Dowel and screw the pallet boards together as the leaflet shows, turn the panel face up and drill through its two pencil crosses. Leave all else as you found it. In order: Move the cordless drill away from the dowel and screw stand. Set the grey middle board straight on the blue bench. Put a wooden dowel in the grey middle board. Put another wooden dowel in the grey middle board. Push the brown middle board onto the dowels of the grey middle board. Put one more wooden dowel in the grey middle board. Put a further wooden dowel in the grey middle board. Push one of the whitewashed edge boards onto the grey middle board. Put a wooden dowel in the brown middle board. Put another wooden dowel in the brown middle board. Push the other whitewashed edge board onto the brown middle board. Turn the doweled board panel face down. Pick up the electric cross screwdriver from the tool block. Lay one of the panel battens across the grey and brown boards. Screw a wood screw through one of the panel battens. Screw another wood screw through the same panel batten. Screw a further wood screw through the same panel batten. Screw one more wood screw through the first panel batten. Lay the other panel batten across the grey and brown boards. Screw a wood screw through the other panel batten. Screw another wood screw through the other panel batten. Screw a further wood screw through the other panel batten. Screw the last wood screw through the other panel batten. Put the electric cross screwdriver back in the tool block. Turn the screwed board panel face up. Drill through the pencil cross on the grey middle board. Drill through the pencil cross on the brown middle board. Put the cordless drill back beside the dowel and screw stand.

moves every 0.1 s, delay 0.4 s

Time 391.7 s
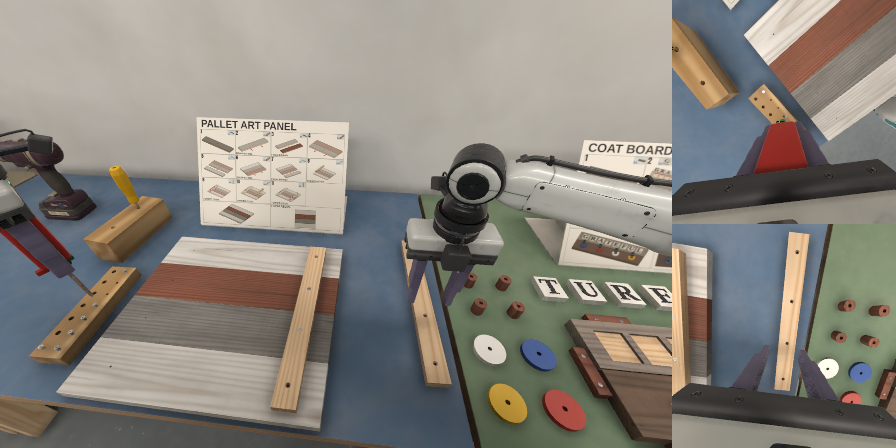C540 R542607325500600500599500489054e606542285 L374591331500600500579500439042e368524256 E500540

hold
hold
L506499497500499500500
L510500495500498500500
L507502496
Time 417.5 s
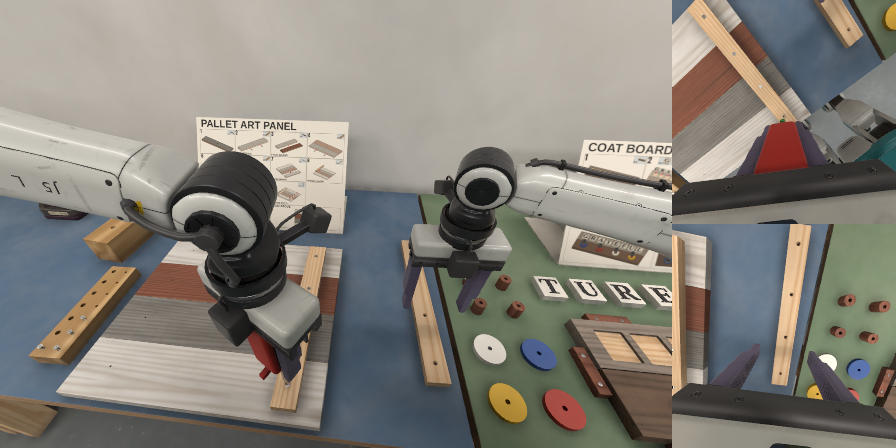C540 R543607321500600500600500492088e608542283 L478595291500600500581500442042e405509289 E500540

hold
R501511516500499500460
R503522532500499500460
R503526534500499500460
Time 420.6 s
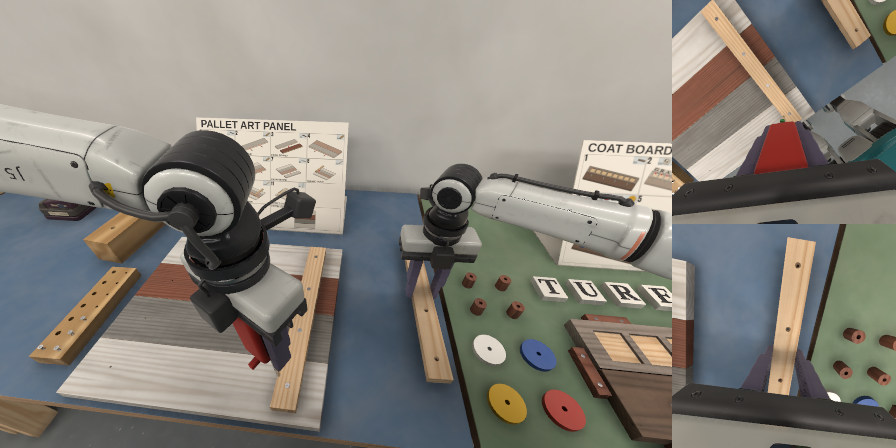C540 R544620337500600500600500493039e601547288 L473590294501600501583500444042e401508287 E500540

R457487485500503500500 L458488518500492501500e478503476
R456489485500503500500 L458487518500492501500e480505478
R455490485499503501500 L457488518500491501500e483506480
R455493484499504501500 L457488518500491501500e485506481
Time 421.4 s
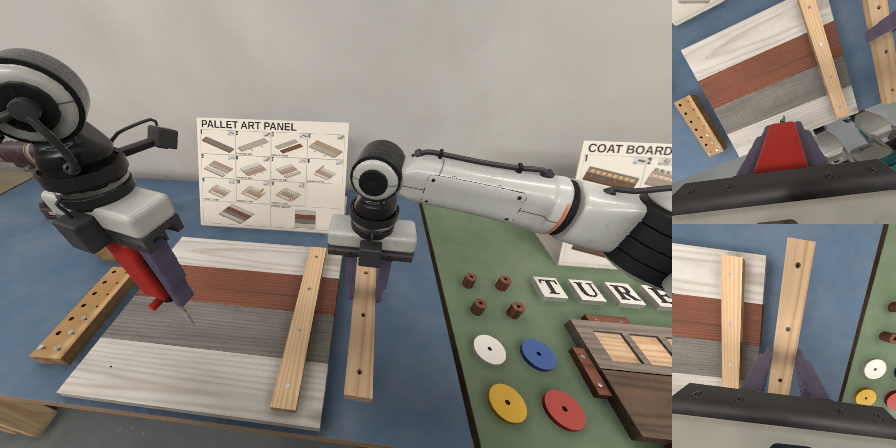C540 R512607326500600500599500486039e581543298 L438581309501600500594499466042e376513265 E500540

L492497504
R501500500500501501500
hold
hold
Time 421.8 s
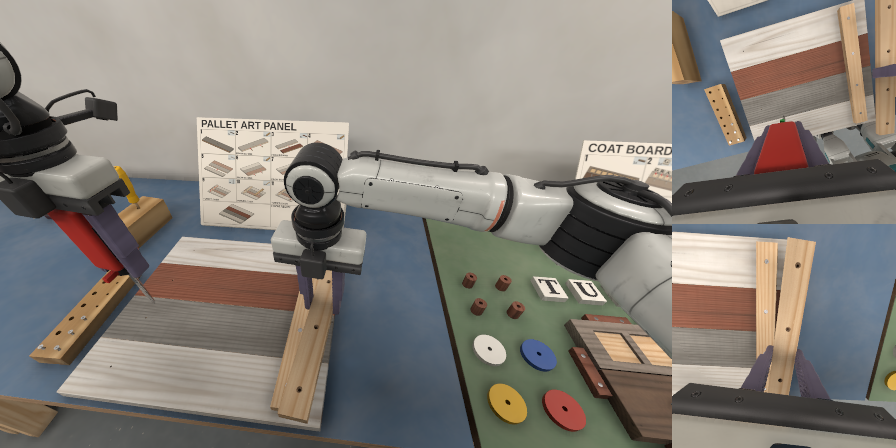C540 R491605319500600500598500480039e565542301 L418575317501600501598500479042e372516259 E500540

R500499500 B499500501
B497500506
L501499499 B492500516
B487500528
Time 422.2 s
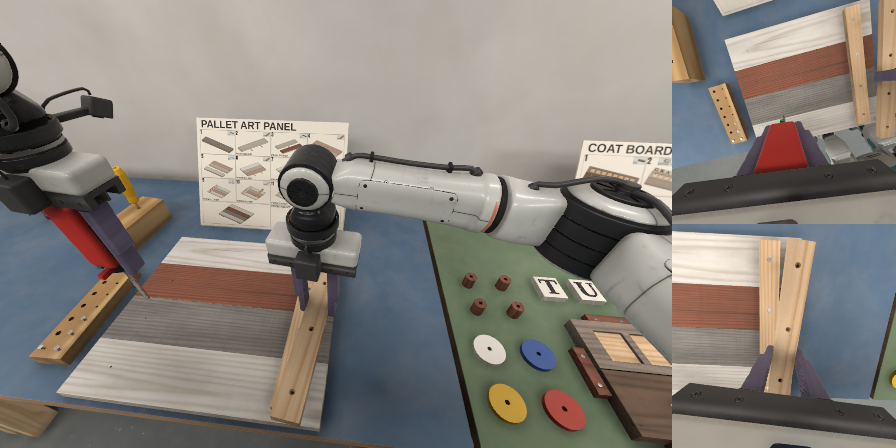C540 R491605319500600500598500479039e564543301 L418575318500600501598500479042e371516259 E500540

R499499499 L499499498 B481499539
B476499548
B473499556
R499499499 L499498499 B470498564
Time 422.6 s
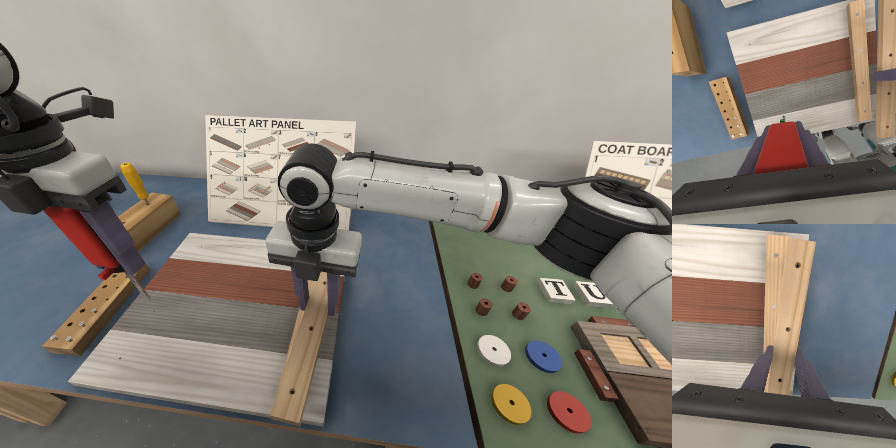C540 R491605319500600499598500479039e565542301 L418575317500600500598500479042e372516261 E500540

B467498570
B464498574
R500499500501499500500 B463497576
B463497576
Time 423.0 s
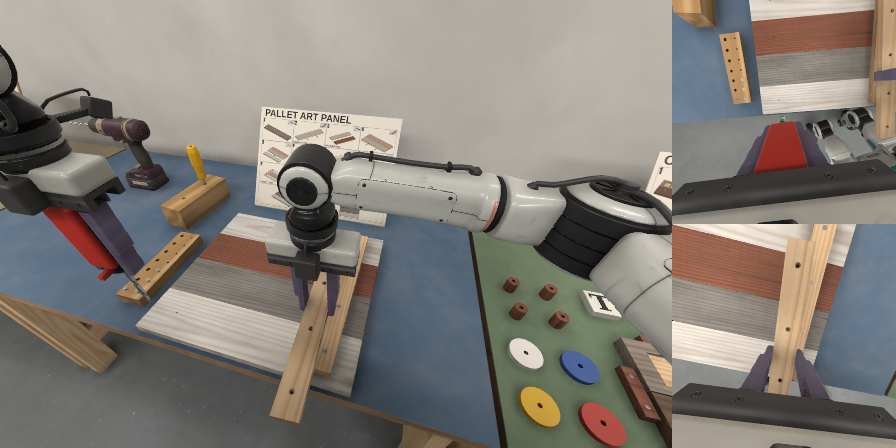C540 R490605319500600499598500479039e563542301 L418575317500600501598500479042e371516258 E500540

L501499499 B465497575
B466498572
B468498567
L501498500 B471498560
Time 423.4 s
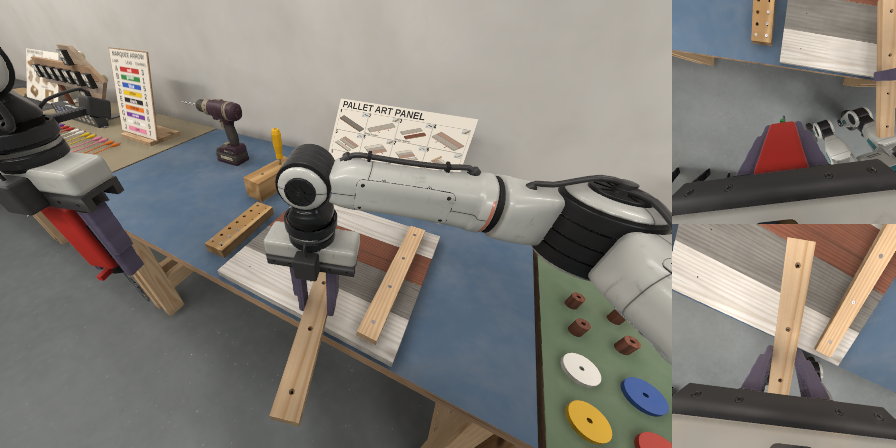C540 R490605319500600500598500480039e566542301 L417575317500600501598500479042e373516264 E500540

B475499553
R501500500 B479499544
B484499534
R501500500 L501499501 B489500523
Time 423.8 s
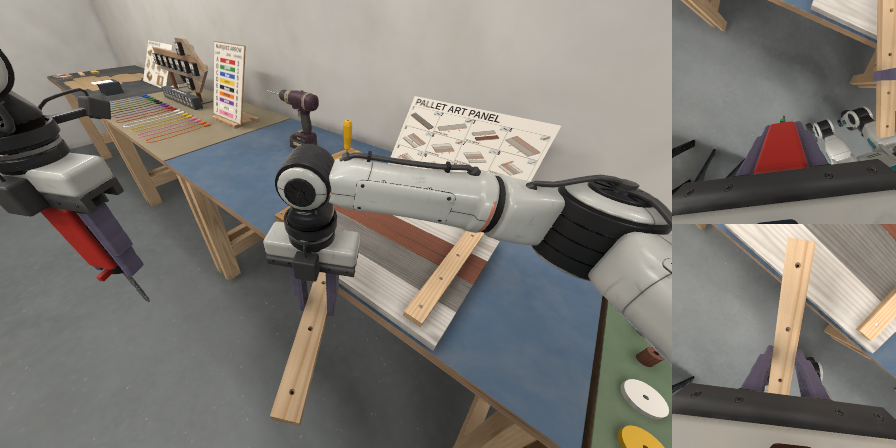C540 R490605319500600500598500480039e565542301 L417575317500600501598500479042e372516263 E500540

B495500511
R501500501499501500500 L501500501 B502500505
B511500507
B522501515
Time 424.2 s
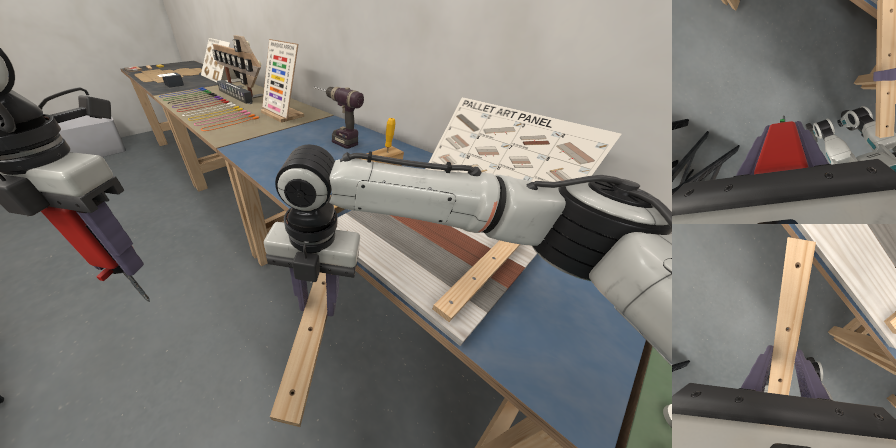C540 R490605319500600500598500480039e564542301 L417575317500600501598500479042e372516260 E500540

B533501524
L499500501 B542501531
B550501536
R499500500 B556502541
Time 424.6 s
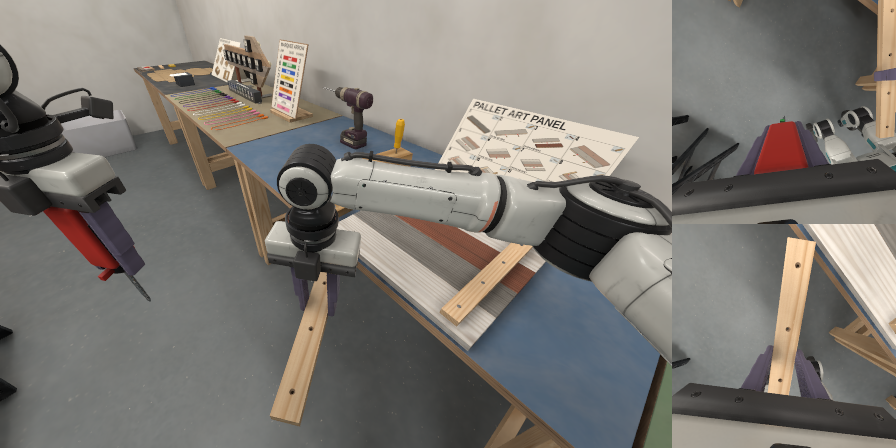C540 R490605319500600500598500479039e564542300 L418575318500600501598501479042e371516258 E500540

B561503545
B564503547
B565503548
B564503547
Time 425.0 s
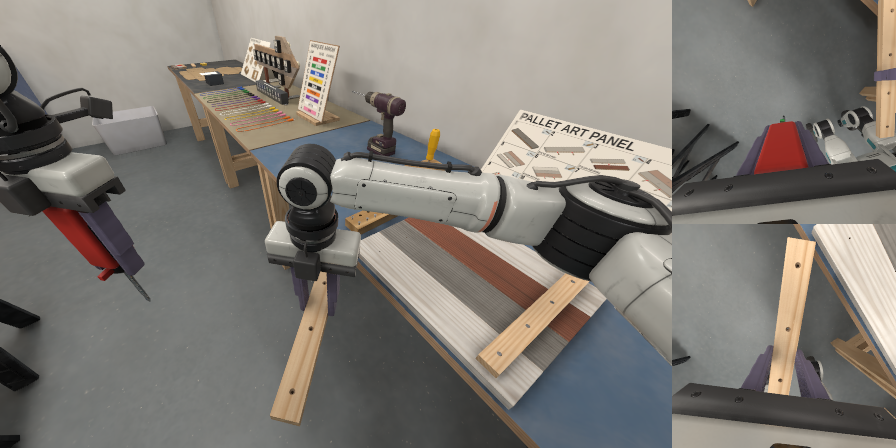C540 R490605319500600500598500479039e564542297 L418575317500600501598500479042e372516258 E500540

B562503545
B558502542
B552502538
B544501532
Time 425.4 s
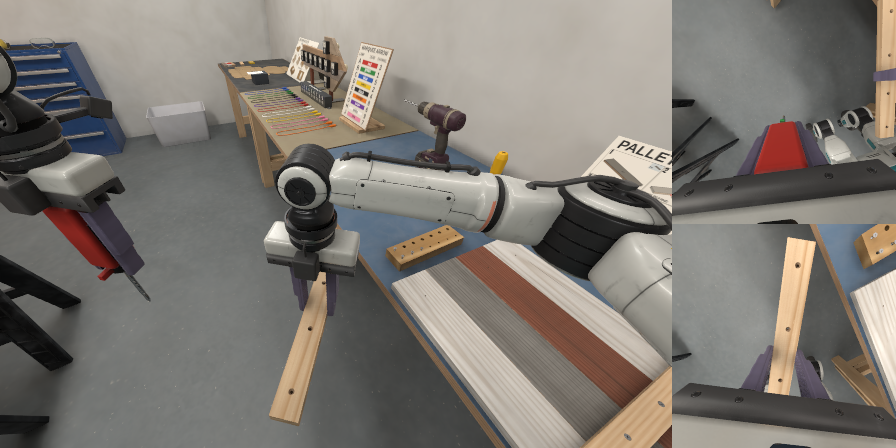C540 R490605319500600499598500479039e564542296 L418575317500600501598500479042e372516257 E500540

B535501526
R501499499 B525501519
B515500511
R501499499 L501498499 B505500503
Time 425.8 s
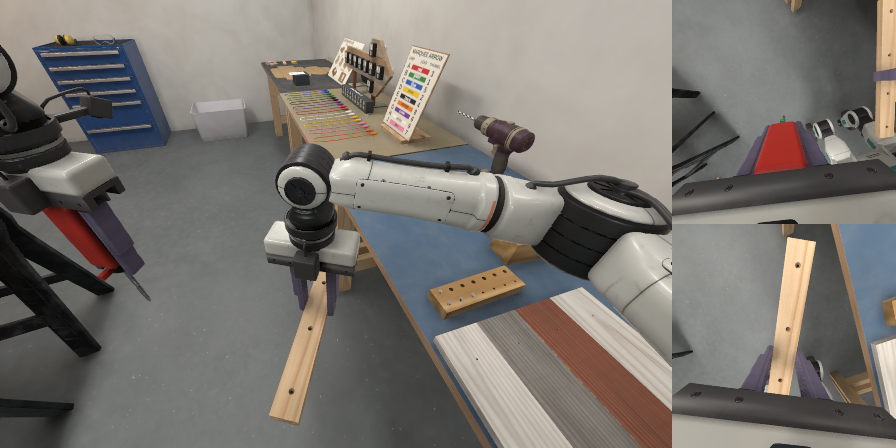C540 R490605319500600499598500479039e563542301 L418575317500600500598500479042e371516258 E500540

B501500494
B501500485
B503500477
B505500469
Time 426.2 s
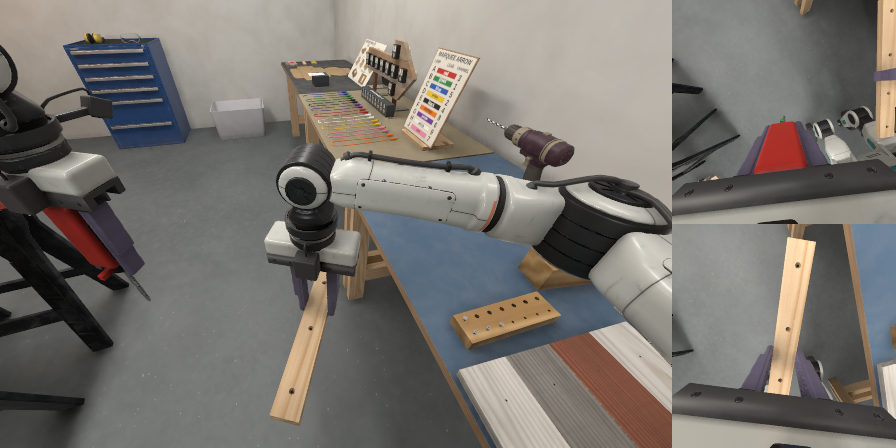C540 R491605319500600499598500479039e563542300 L418575317500600500598500479042e371516258 E500540

B507500460
R501499500 L501499501 B508499453
B509499446
R501500500 B510499440
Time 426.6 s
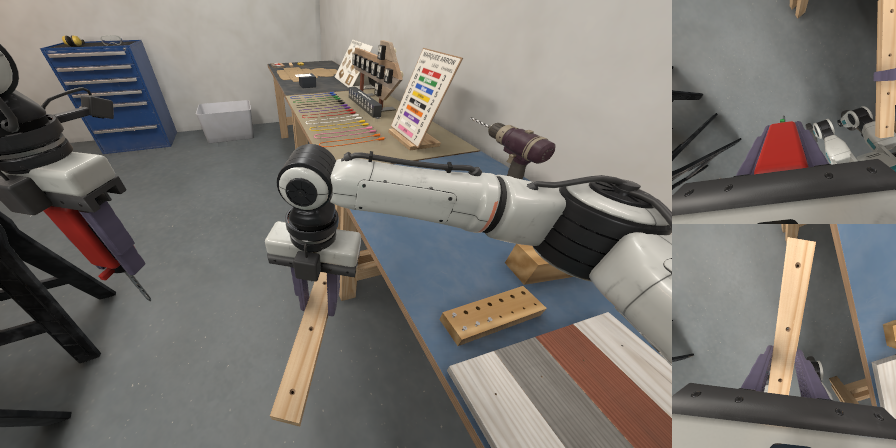C540 R491605319500600500598500479039e562542302 L418575317500600501598500479042e371516257 E500540

B510500434
B511500430
B511499426
L501499500 B512499423
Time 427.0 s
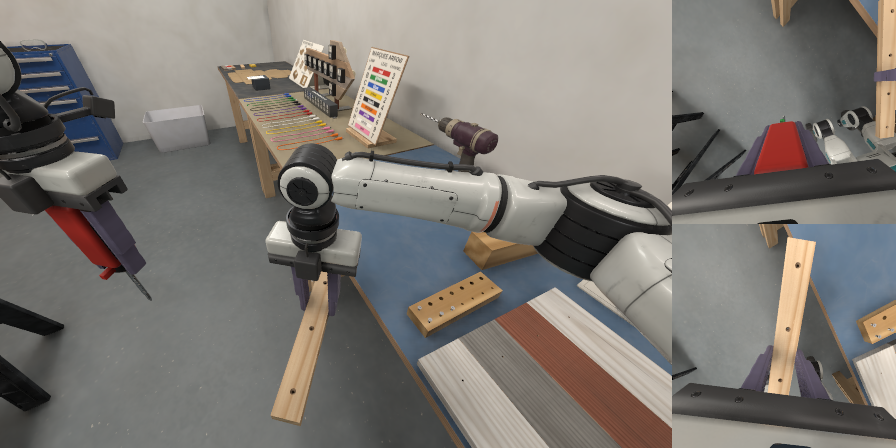C540 R491605319500600500598500479039e561542302 L418575318500600500598500479042e371516255 E500540

R501499500 B512499421
B512499420
B512499420
B512499421
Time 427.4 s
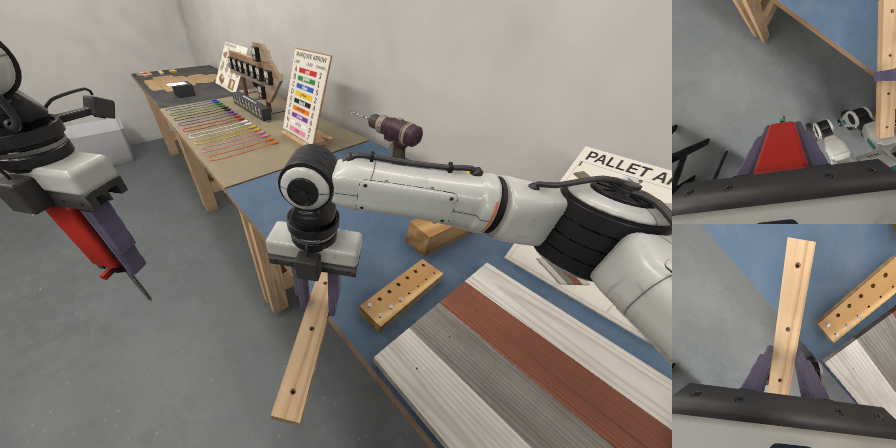C540 R491605319500600500598500479039e564543301 L418575318500600500598500479042e372516259 E500540

B512499423
B511499426
B510499430
B510500435
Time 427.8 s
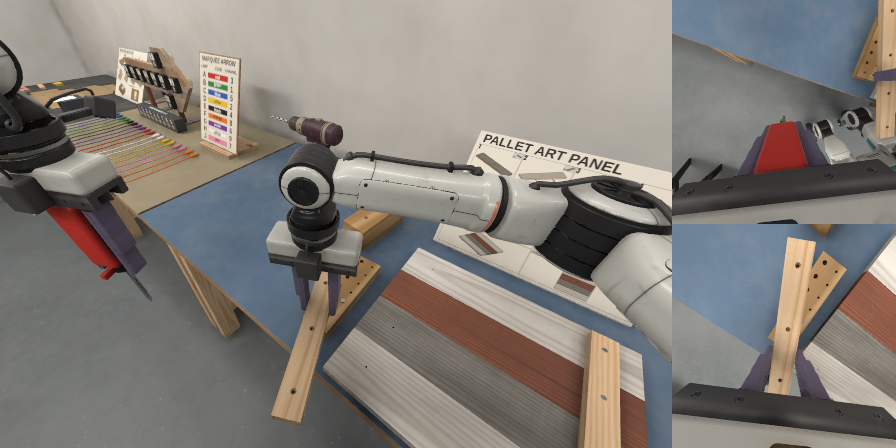C540 R491605319500600500598500479039e561543302 L418575318500600500598500479042e370516255 E500540

B509500441
B508500448
B507500454
L500498499 B506500461
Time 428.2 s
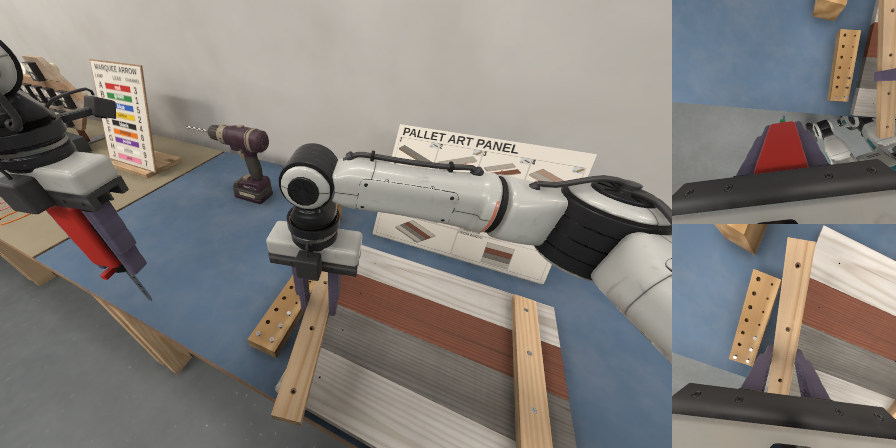C540 R491605319500600500598500479039e561542302 L418575318500600500598500479042e371516255 E500540

R499500499 B505499470
L499499499501500499500 B503500479
B502500487
R499499500
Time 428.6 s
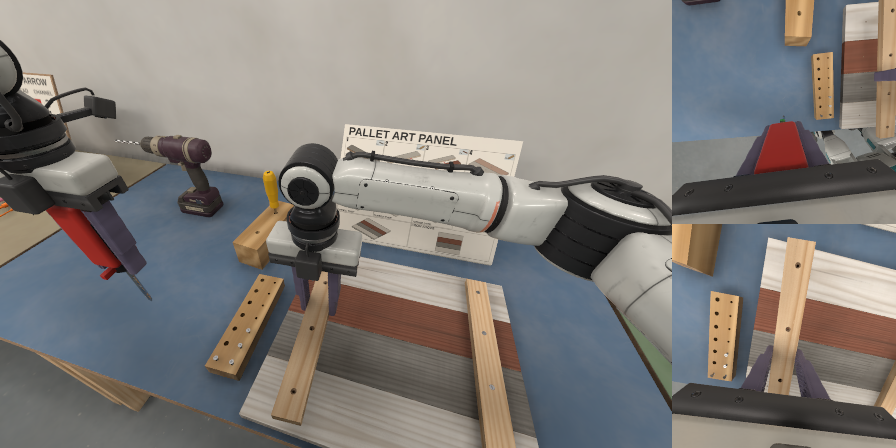C540 R491605319500600500598500479039e562542302 L418575318500600500598500479042e371516257 E500540

hold
hold
hold
hold
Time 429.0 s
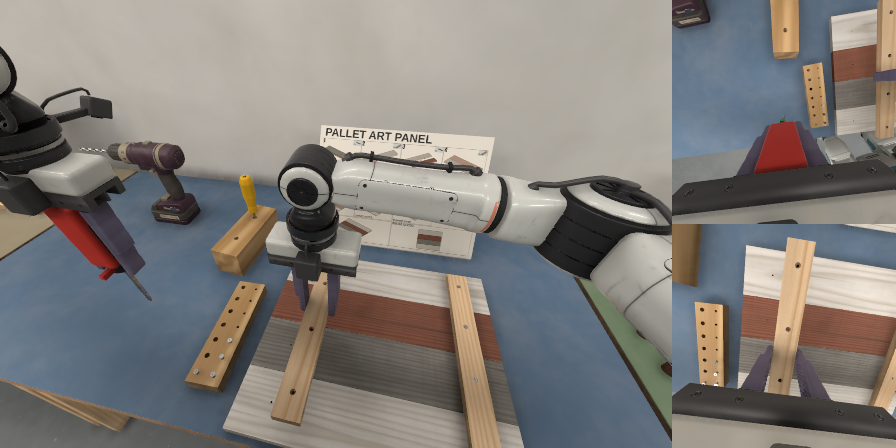C540 R491605319500600500598500479039e563543301 L418575318500600501598500479042e371516258 E500540

R500502500
R500516499
R500529498
R500522498
R500507499501499500500
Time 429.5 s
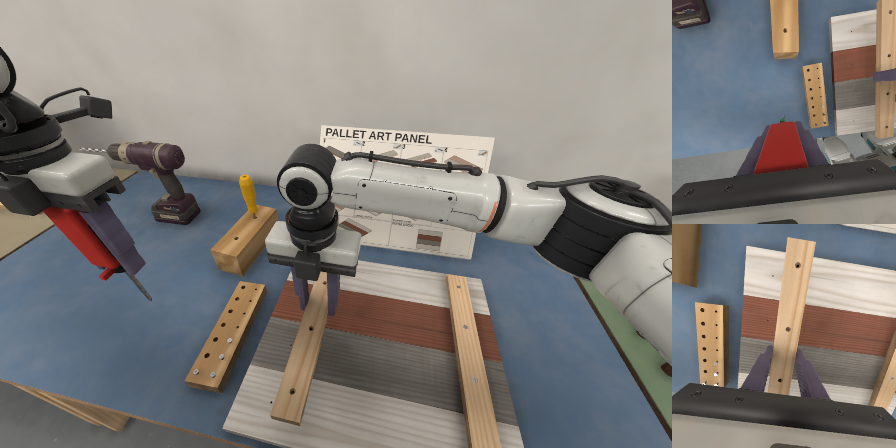C540 R491605319500600500598500479039e563542301 L418575318500600501598500479042e371516258 E500540

R500499500
R500499500500500500500
R500499500
hold
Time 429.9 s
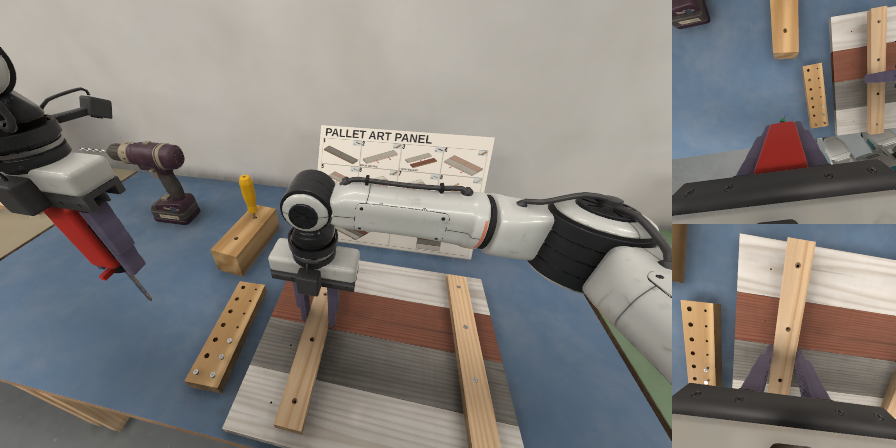C540 R490614318500600499598500479039e563547301 L418575318500600501598500479042e371516258 E500540

hold
R490504503
R480509506
R477512506
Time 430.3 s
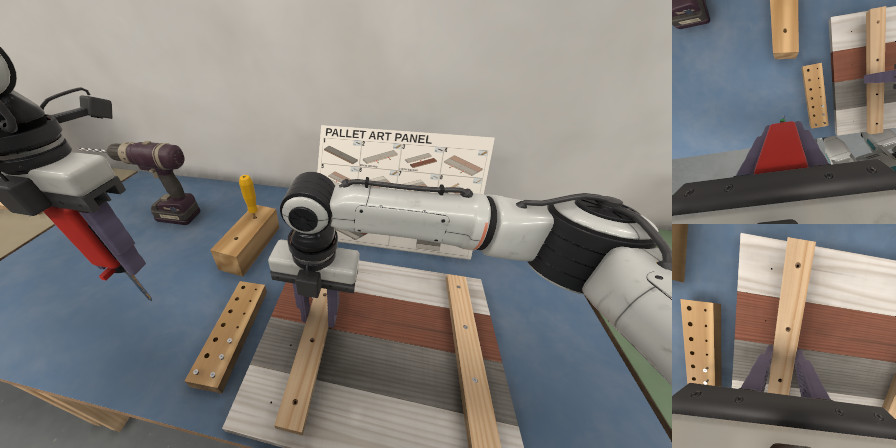C540 R490614318500600500598500480039e563547301 L418575318500600501598500479042e371516258 E500540

R480511505501501500500
R487509504
R493507502
R498504501
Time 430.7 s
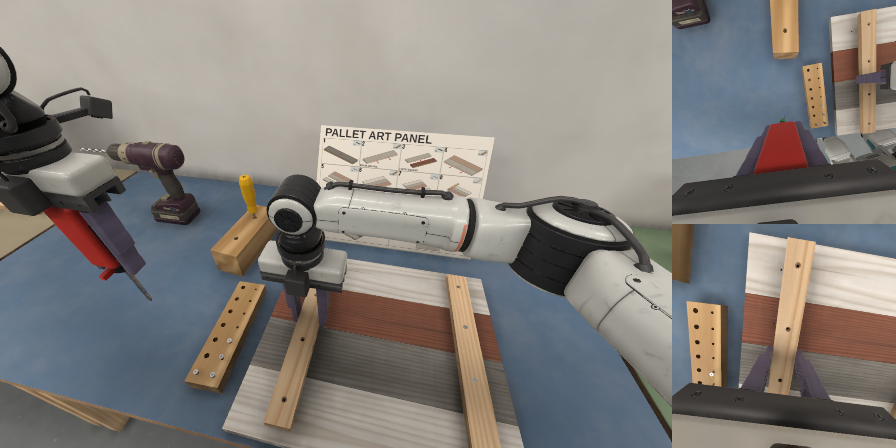C540 R485617320501600499598499480039e558548301 L418575318500600501598500479042e371516258 E500540

R499501500500500501500
hold
hold
hold
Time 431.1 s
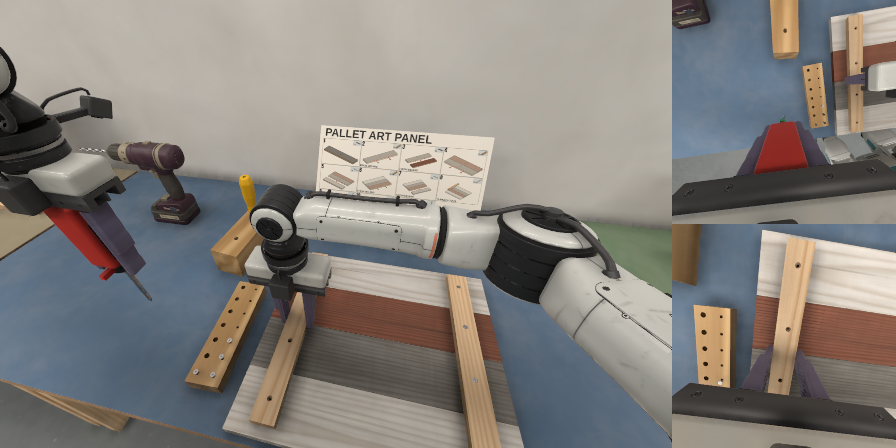C540 R480620322501600500598499479039e551550300 L418575318500600501598500479042e371516258 E500540

R501500499
R501501499
R501502499
R500502500
R500502500
R500502500500500500515
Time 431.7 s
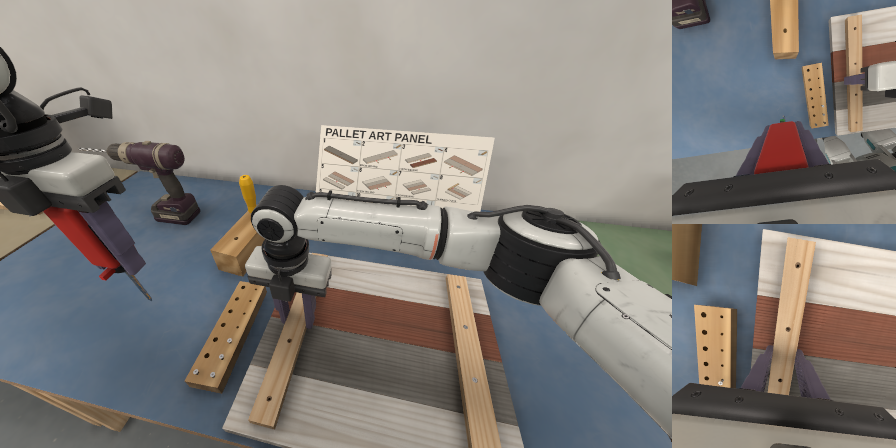C540 R480621322500600500598500479039e552550300 L418575318500600501598500479042e371516258 E500540

hold
hold
hold
hold
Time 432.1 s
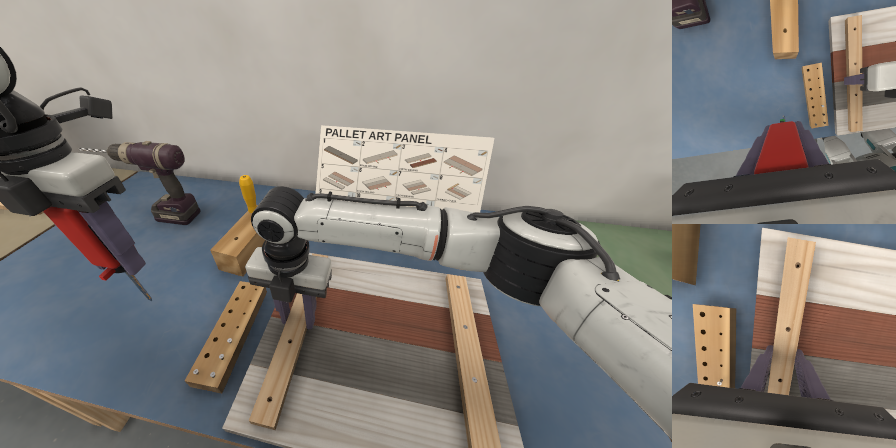C540 R480621322500600500598500479039e552551300 L418575318500600501598500479042e371516258 E500540

hold
hold
hold
R501488500 L518505496
R503477500 L536511491
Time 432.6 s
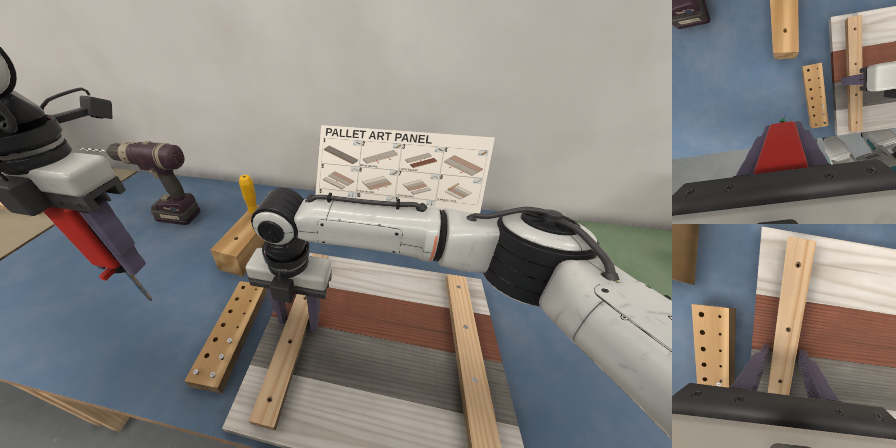C540 R480622321500600500598500479054e552551300 L418575318500600501598500479042e371516258 E500540

R513477500 L542512490
R524482500e523488503 L541512490
R536488499 L540513490499499499500e516494520
R545492499 L536513491e517492519
R548494500 L527513494
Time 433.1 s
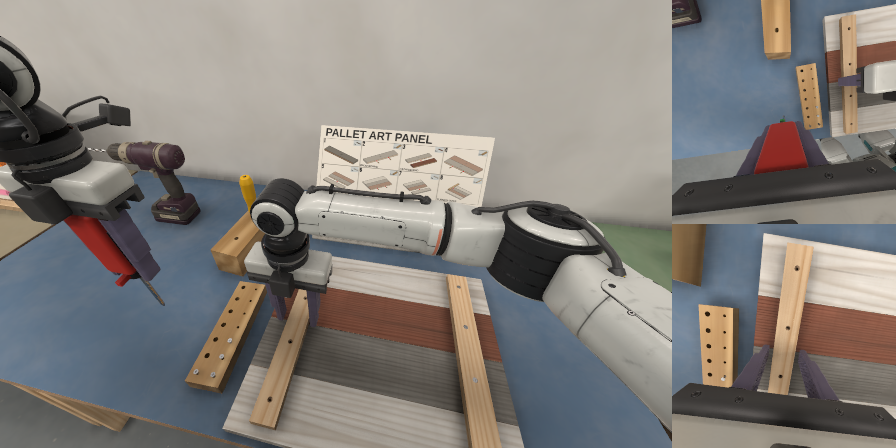C540 R480617321500600500598500479054e553549300 L426578316500600501598500479042e373515261 E500540

R548495500 L516513496500500500500
R548496500 L506514498
R548497500 L502513500
R548498500 L500508500
